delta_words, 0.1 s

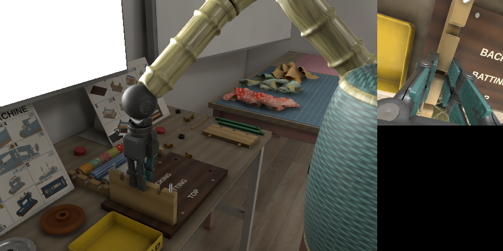R -106 531 800, 0 100 2, 49 -2 87, 18. Base. Camera 1394, 2 41 91, 100 -4 0

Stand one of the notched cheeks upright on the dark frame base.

R right 0 open 18
